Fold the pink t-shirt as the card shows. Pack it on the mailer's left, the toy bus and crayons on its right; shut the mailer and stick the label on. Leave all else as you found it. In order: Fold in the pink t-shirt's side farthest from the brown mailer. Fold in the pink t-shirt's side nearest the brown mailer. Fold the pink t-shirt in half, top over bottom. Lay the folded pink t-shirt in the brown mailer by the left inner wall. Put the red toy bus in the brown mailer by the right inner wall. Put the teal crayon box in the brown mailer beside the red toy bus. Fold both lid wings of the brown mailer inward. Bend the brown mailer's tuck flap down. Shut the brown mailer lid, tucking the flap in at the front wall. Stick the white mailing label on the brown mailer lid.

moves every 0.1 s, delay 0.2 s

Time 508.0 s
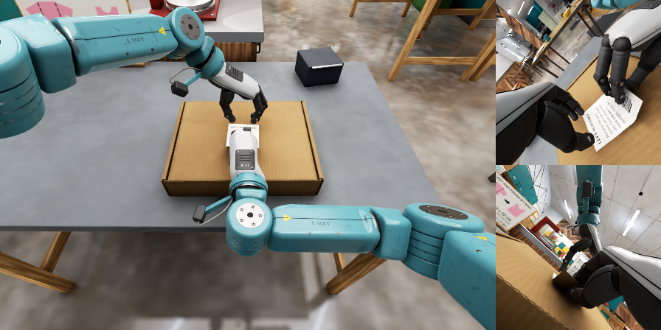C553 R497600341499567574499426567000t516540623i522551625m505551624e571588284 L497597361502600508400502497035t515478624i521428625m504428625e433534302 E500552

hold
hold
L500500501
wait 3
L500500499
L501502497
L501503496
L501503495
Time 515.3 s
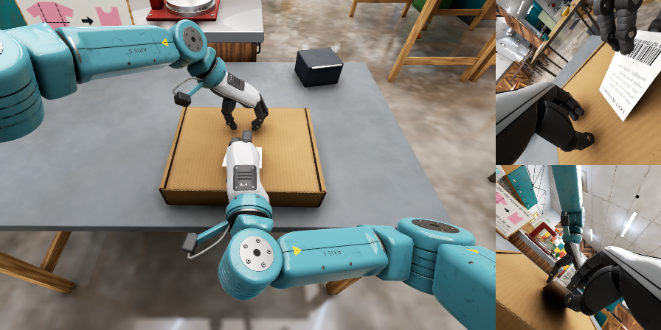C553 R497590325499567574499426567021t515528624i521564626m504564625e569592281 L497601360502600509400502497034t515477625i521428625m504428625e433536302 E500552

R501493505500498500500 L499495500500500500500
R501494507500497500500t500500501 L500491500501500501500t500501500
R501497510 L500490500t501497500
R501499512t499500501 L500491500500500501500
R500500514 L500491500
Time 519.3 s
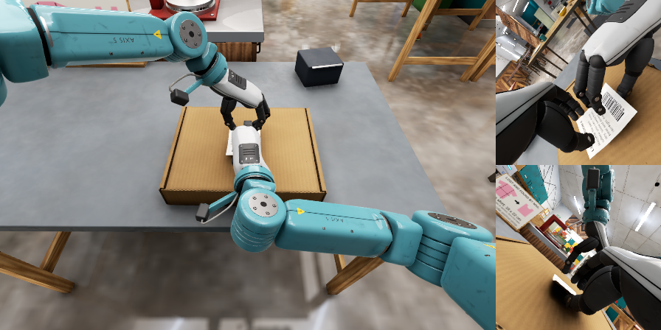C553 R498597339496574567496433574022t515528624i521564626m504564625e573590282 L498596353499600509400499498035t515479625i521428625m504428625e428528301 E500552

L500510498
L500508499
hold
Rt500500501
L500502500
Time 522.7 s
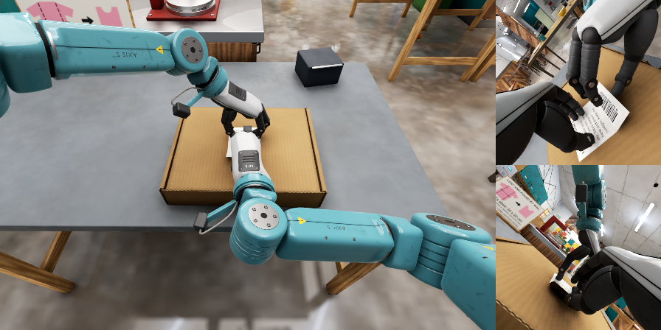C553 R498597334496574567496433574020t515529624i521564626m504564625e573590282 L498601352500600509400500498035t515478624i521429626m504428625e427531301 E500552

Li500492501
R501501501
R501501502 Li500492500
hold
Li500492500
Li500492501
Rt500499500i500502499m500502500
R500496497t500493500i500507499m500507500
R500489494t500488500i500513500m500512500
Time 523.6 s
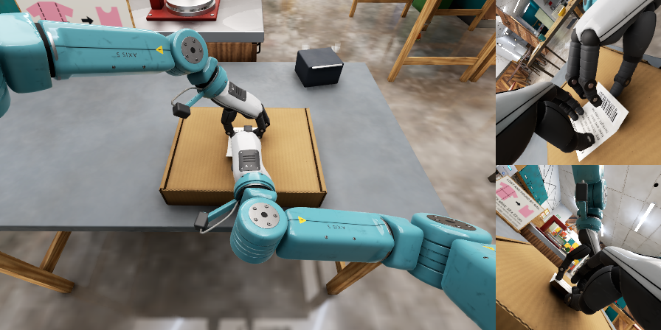C553 R498597335496574567496433574020t515529624i521564626m504564625e573590282 L498601352500600509400500498036t515478624i521427625m504428625e427531301 E500552

R501482493t500483500i500516500m500516500
R503478495500499500500t500482500i500518500m500517500e502492507
R512478498500497500500t500481500i500518500m500518500 L500504500i500494501
R522479501501496500500t500482500i500518500m500518500 L500501500
R532482503501496500500t500482499i500516499m500518500 L501498500499500502500
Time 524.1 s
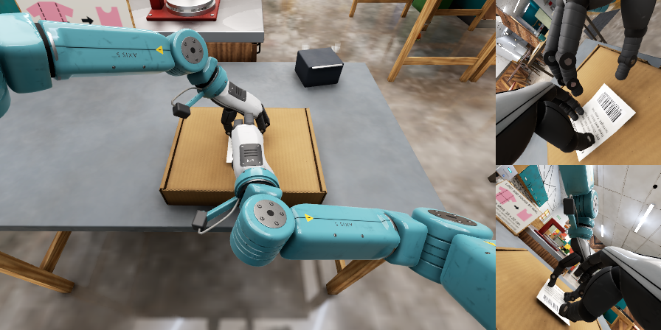C553 R499589332495574567495433574060t515510624i521585625m504584625e573589283 L498601352500600509400500498036t515478624i521427625m504428625e427531301 E500552

R537483504501496500500t500487499i500512499m500513500e544485495 L502495500i500496501
R539485503501496500500e547482492 L501493499i500501501
R538487503501496500500e547481487 L500494498i500505500
R537489505501496500500e545480484 L500496496i500506499
R535489506501496500500 L500497494
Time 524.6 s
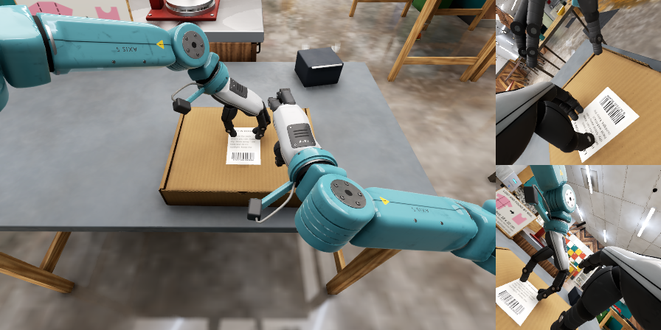C553 R516580333490573567489432572096t515489623i521606624m504606625e592582282 L498599351498600508400498498038t515478624i521423627m504428625e428529301 E500552

R534490506500496500500 L500498492
R533491507500496500500 L500498490
R534492508501496501500 L500498489
R534493509501496501500 L500499490
R535493510501496500500 L500500490
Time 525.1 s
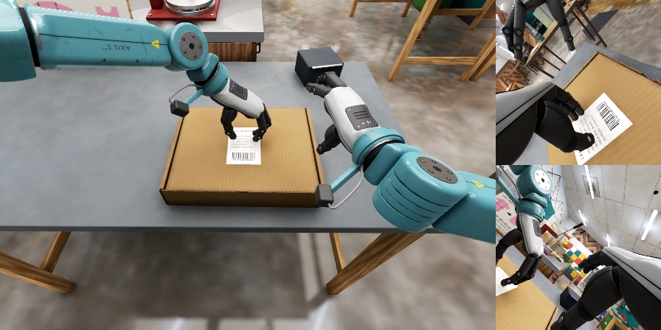C553 R534574337485573567484431571096t515488623i521606624m504606625e615570272 L498597347498600508400498498036t515478624i521428626m504428625e426526300 E500552

R535494511501496500500e525470472 L500502491
R534495511501496500500 L500503492
R533496511501496500500 L500505493
R528498510500497500500 L500506495
R521500508500498500500 L500508497
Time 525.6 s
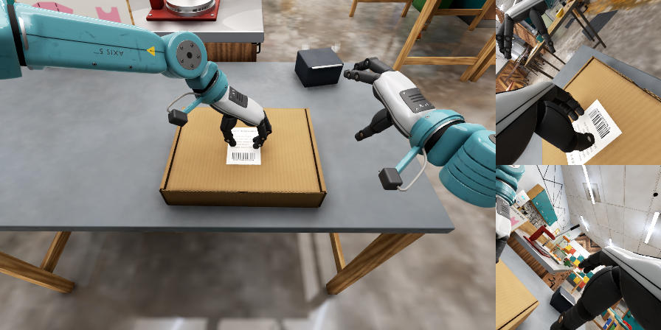C553 R552571343479571567479430568096t515488623i521606624m504606625e630556257 L498598342498600509400498498036t515478624i521428626m504428625e423524299 E500552

R512500505 L500507499
R505500502 L500506500
L500504500
L500503500500500501500
hold
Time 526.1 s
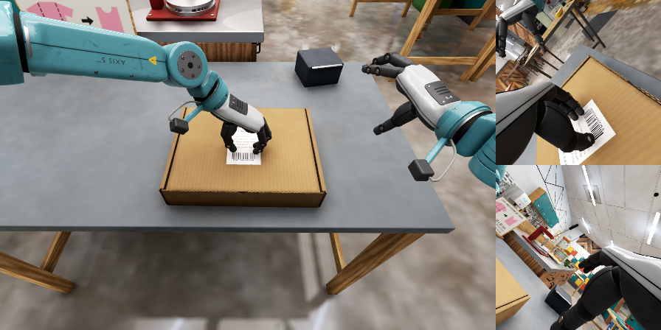C553 R560571346478571567477430567096t515488623i521606624m504606625e633551251 L498601341498600508400498498035t515478624i521428625m504428625e423525299 E500552

L499502500
hold
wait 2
R499500500
hold
hold
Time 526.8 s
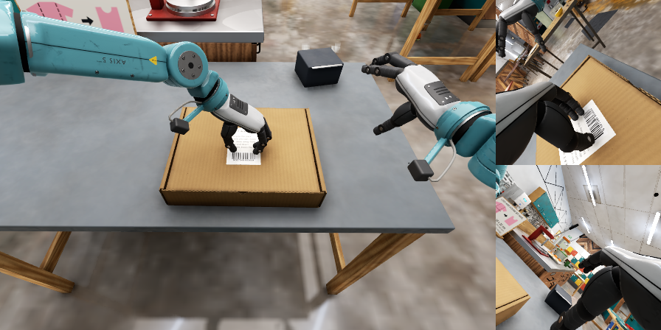C553 R560571346478571567477430567096t515488623i521606624m504606625e633551251 L498601341498600508400498498035t515478624i521428625m504428625e423525300 E500552

hold
Li501500500
L499503500
L499504500
hold
L499505500
hold
Li500499501
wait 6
Li499498500
hold
L498504500500500501500
L498500500500500499500i500498501
L498497499i500498501
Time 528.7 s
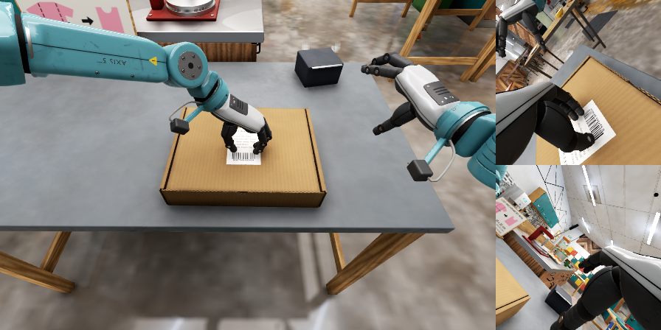C553 R560571346478571567477430567096t515488623i521606624m504606625e633551252 L498601341498600508400499498035t515478625i521429625m504428625e423525300 E500552

L499496495
L499496492i500501500
L499499490
L500502491
L501504494i500501499
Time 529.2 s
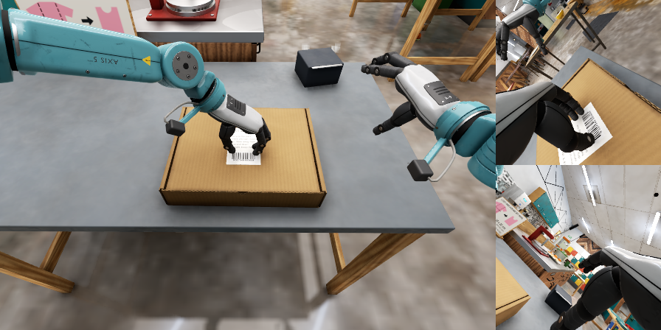C553 R560571345478571567477430567096t515488623i521606624m504606625e633551251 L498600339499600508400499498036t515478625i521427626m504428625e421523299 E500552

L500505497
R500500500 L500505499
L500504500
hold
Li501500501
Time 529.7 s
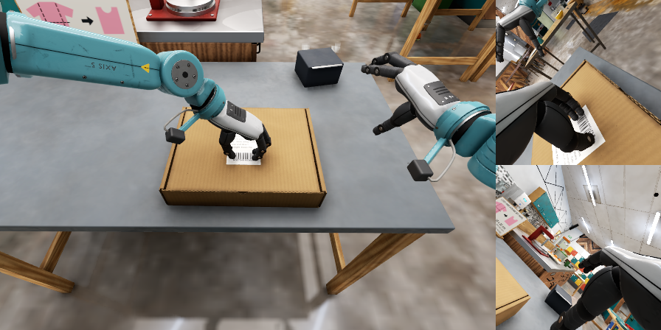C553 R560571346478571567477430567096t515488623i521606624m504606625e633551251 L498602337500600509400500498035t515479625i521428625m504428625e421523299 E500552

hold
Li501499501
hold
L499505499
Li500498500
hold
L499506499
Li500498501
hold
Li500497501
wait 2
L499501500
L500497501
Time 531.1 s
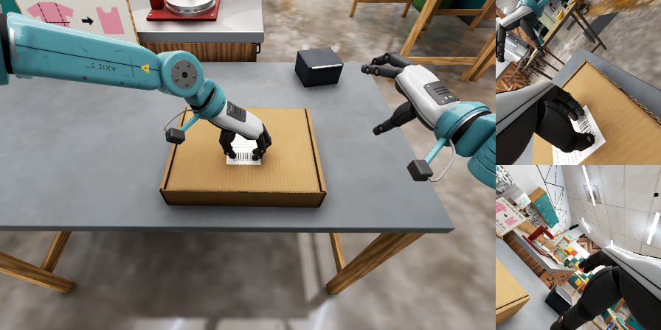C553 R560571346478571567477430567096t515488623i521606624m504606625e633551252 L498602337500600509400500497035t515478624i521429625m504428625e421523299 E500552

L500495508500500500500i500497500
L500495517i500500499
L500498524i500501500
L500502525i500502500
L500504518
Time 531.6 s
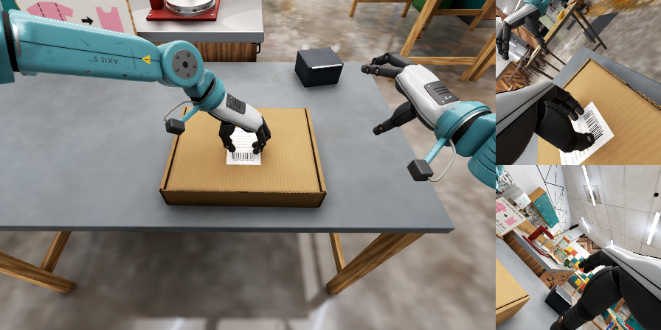C553 R560571345478571567477430567096t515488623i521606624m504606625e633551251 L498600341500600508400500498036t515478624i521427625m504428625e421524299 E500552

L500505510
L500505504
L500504501
hold
hold
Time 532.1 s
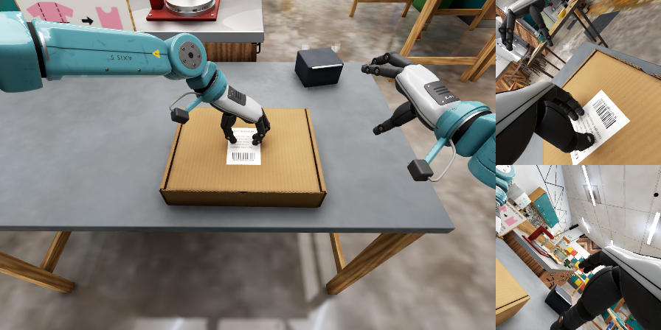C553 R560571346478571567477430567096t515488623i521606624m504606625e633551252 L498601348500600508400501498035t515479624i521429625m504428625e425529301 E500552

L499504500
L499505500i500499500
hold
Lt500499500
L499506500
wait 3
L499502500
L499498501
L500496505
L500495510
L500498512
L500501513
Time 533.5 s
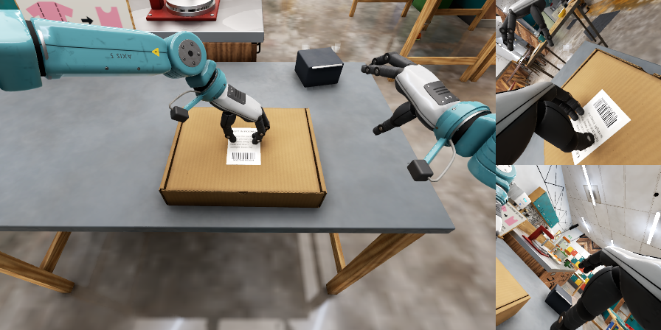C553 R560571345478571567477430567096t515488623i521606624m504606625e633551251 L498600349500600508400500498035t515478624i521428625m504428625e425529300 E500552

L500504509
L500505505
L500505502
L500504501
Lt500501500
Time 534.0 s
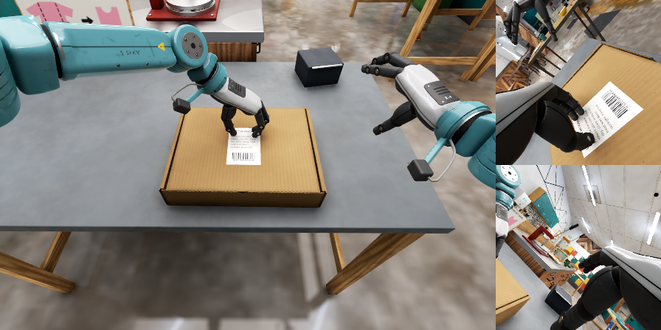C553 R560571345478571567477430567096t515488623i521606624m504606625e633551251 L498601354500600508400500498035t515478624i521428625m504428625e429532301 E500552

hold
hold
L499505500
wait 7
L499501500
L499497501
L499495505
L500494508
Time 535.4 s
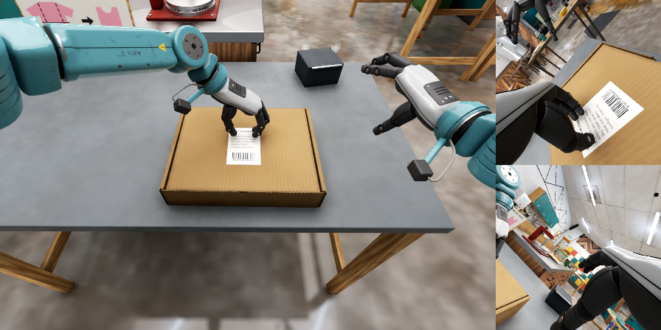C553 R560571345478571567477430567096t515488623i521606624m504606625e633551251 L498601354500600508400500498035t515478624i521428625m504428625e429532301 E500552

L501498510
L500501511
L500504509
L500505505
L500505501
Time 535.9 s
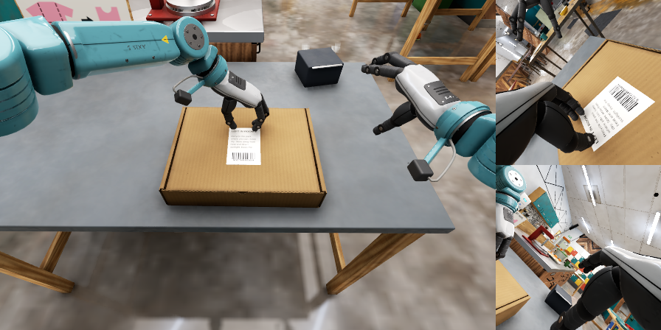C553 R560571345478571567477430567096t515488623i521606624m504606625e633551251 L497600359500600508400500498036t515479624i521428625m504428625e432534302 E500552

L500504500
hold
hold
hold
Lt500499500
L500504500
L500505500
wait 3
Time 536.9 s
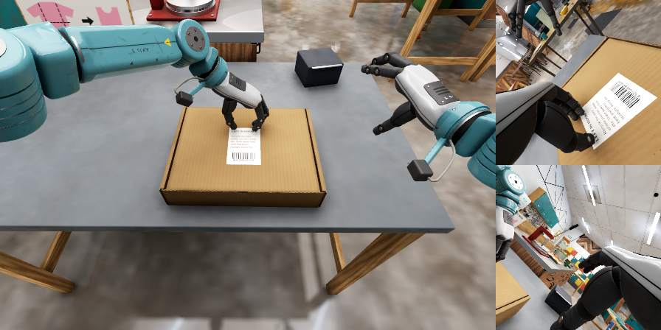C553 R560571346478571567477430567096t515488623i521606624m504606625e633551252 L498601360500600509400500498036t515479624i521428625m504428625e433535302 E500552

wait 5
Lt501498500
Li500500501
hold
hold
hold
Li500498500
hold
Lt500499500
Li500498500
Lt500500499
Lt500501500
hold
L499505500
Lt499501500i500498501
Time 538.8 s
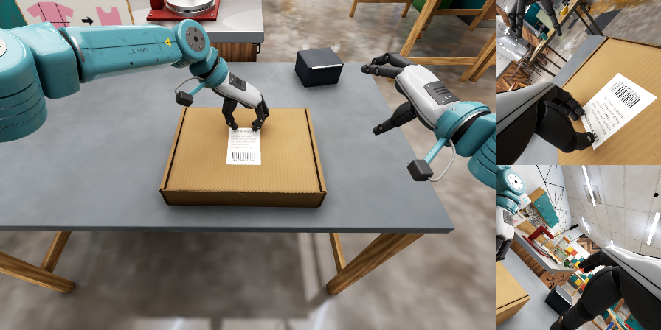C553 R560571346478571567477430567096t515488623i521606624m504606625e633551252 L498601360501600509400501498035t515478624i521429625m504428625e433536302 E500552

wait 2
Lt500501500i500497501
hold
Lt500502500i500495500m500498500
L499499500t500508500i500488500m500492500
L499491500t500513500i500480499m500487500
L499480500501499501500t500518500i500478499m500484500
L496473499503498501500t500518500i500484499m500483500
L488472498504496501500t501518500i500487500m500482500
L480474498505495501500t501516499m500484500
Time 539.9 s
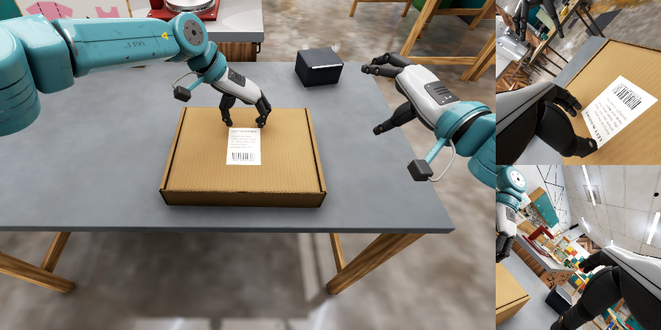C553 R560571345478571567477430567096t515488623i521606624m504606625e633551251 L497597359500600509400500497063t515490624i521410625m504415626e432533302 E500552

L472475497505495501500i500494499
L467477496505495501500i500497499
L466479496505495501500
L467482496505495501500
L468484497505494501500
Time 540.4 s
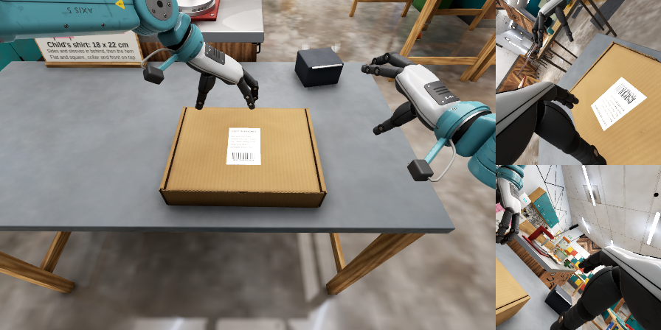C553 R560571345478571567477430567096t515488623i521606624m504606625e633551251 L486583358497598518401499489096t516512623i521395624m504394626e418519297 E500552

L468486497505494501500
L468486497505495501500
L468487496505495501500
L467488496504495501500
L467489497505495501500
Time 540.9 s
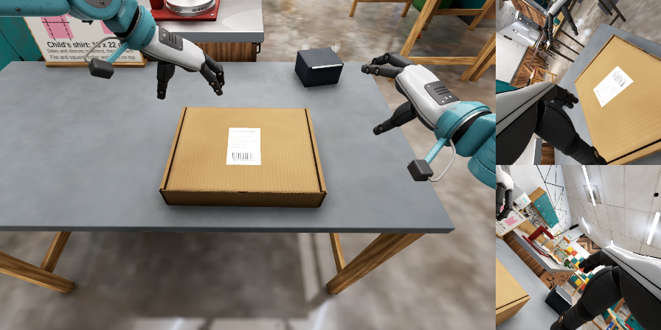C553 R560571345478571567477430567096t515488623i521606624m504606625e633551251 L468575356493596527402499479096t516512623i521394624m504394626e404511287 E500552

L466490497505495502500
L465491496505495502500e476502479
L466493496504495501500e476507480
L467495496504496501500e476513481
L472496497504496501500
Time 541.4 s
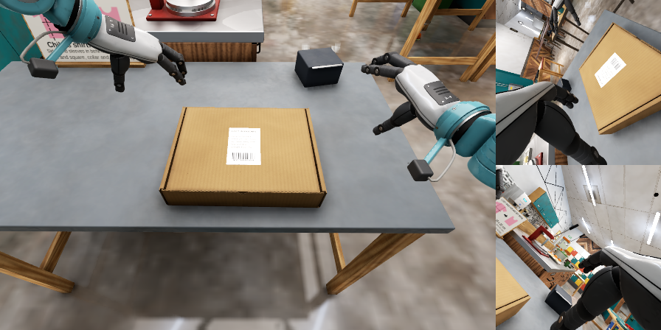C553 R560571345478571567477430567096t515488623i521606624m504606625e633551251 L450568354488593535405499470096t516512623i521394624m504394626e392508276 E500552

L479499498503497501500
L489499499
L496500500
hold
hold
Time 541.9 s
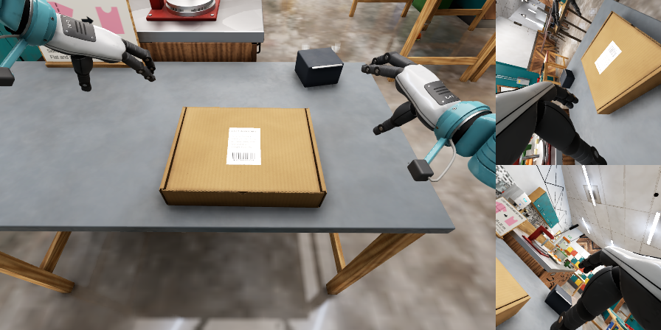C553 R560571345478571567477430567096t515488623i521606624m504606625e633551251 L437567353485591539407500464096t516512623i521394624m504394626e383512268 E500552

hold
hold
hold
hold
hold
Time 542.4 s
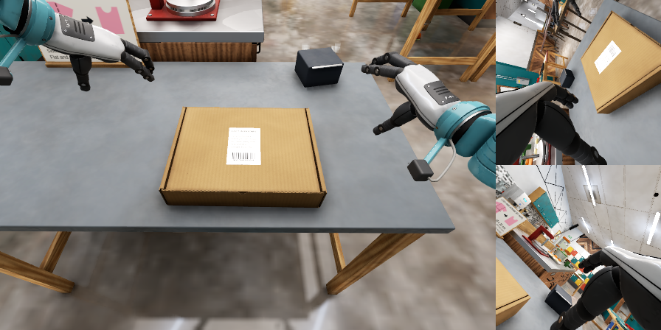C553 R560571345478571567477430567096t515488623i521606624m504606625e633551251 L437567353484591539407500464096t516512623i521394624m504394626e383512268 E500552

hold
hold
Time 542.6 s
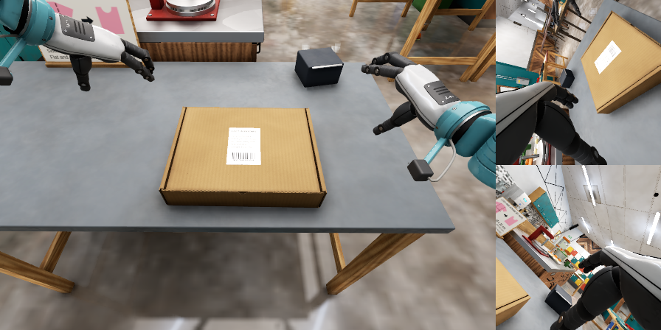C553 R560571345478571567477430567096t515488623i521606624m504606625e633551251 L437567353484591539407500464096t516512623i521394624m504394626e383512268 E500552

hold
hold
hold
hold
hold
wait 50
done
